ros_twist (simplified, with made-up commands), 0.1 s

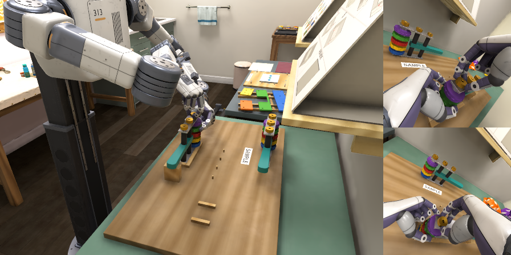R 369 80 160, 0 0 -100, 97 -26 0, 14, tips 14 33 124, 27 65 127, 7 58 125, -10 41 57, -22 41 52. L 371 90 103, -23 -91 -34, -97 24 0, 30, tips 16 -17 124, 16 -79 125, 6 -45 63, -10 -43 56, -22 -42 51. Base. Camera 687 -747 567, -32 83 -46, 93 36 -1

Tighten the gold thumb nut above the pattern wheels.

right_twist: {linear: {x: 0.000, y: 0.000, z: 0.000}, angular: {x: 0.00, y: 0.00, z: 0.00}}
right_gripper: {position: 0.020}
right_thumb: {thumb_x: -0.005, thumb_y: -0.027, thumb_z: 0.002}
right_index: {index_x: 0.002, index_y: 0.024, index_z: -0.008}
right_middle: {middle_x: 0.001, middle_y: 0.033, middle_z: 0.001}
right_ring: {ring_x: 0.000, ring_y: 0.000, ring_z: 0.000}
right_little: {little_x: 0.000, little_y: 0.000, little_z: 0.000}
left_twist: {linear: {x: 0.000, y: 0.000, z: 0.000}, angular: {x: 0.00, y: 0.00, z: 0.00}}
left_gripper: {position: 0.016}
left_thumb: {thumb_x: 0.000, thumb_y: 0.000, thumb_z: 0.000}
left_index: {index_x: 0.000, index_y: 0.000, index_z: 0.000}
left_middle: {middle_x: 0.000, middle_y: 0.000, middle_z: 0.000}
left_ring: {ring_x: 0.000, ring_y: 0.000, ring_z: 0.000}
left_little: {little_x: 0.000, little_y: 0.000, little_z: 0.000}
cmd_vel: {linear: {x: 0.000, y: 0.000}, angular: {z: 0.00}}
